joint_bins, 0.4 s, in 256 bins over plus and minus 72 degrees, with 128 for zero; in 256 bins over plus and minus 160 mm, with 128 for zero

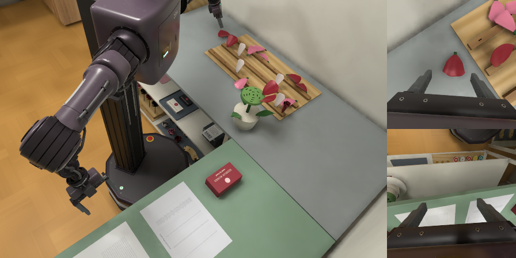R joints -40 102 -83 119 60 -10 104, 69 -450 831, 42 0 -91, 42 89 19, 110. L joints -49 99 -66 62 47 13 -43, 129 774 846, 37 18 -91, 35 -94 -4, 85. Torso joints 785. Base. Camera 445 -725 1822, -15 57 -81, 93 36 8

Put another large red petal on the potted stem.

128 128 128 128 128 128 128 255 129 122 163 122 75 156 103 197 128 128 128 128
